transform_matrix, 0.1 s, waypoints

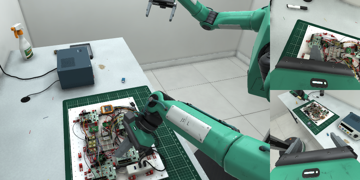R 606 -72 312, -10 78 -62, 97 21 10, 110. L 446 586 96, 42 52 -74, 78 -62 1, 0. Camera 211 916 662, 37 -70 -61, -88 -47 0
right matrix: -0.204 0.973 -0.105 0.606 0.590 0.208 0.780 -0.072 0.781 0.097 -0.616 0.312; gripper: 0.110
left matrix: 0.455 0.783 0.423 0.446 0.589 -0.621 0.517 0.586 0.668 0.014 -0.744 0.096; gripper: 0.000

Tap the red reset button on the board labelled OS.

right matrix: -0.205 0.973 -0.104 0.605 0.589 0.208 0.781 -0.073 0.782 0.099 -0.615 0.313
left matrix: 0.454 0.790 0.412 0.446 0.591 -0.612 0.525 0.586 0.667 0.005 -0.745 0.090
